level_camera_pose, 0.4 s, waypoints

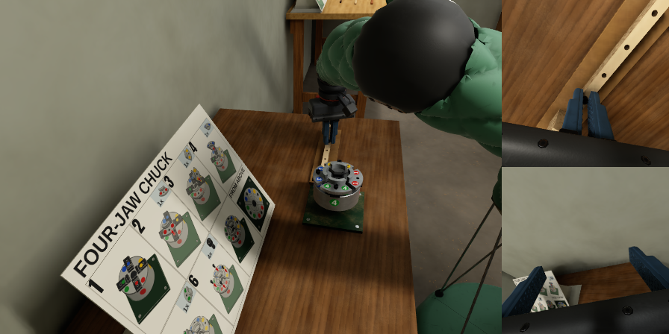R 175 109 997, -94 29 -15, -3 37 93, 110. L 177 555 821, 1 100 0, -99 0 -11, 8. Camera 1416, -5 61 79, 100 8 0
R544527499406529485497537593110 L544639455501600500401500489008

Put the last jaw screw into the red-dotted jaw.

L544631455501600499401501483000
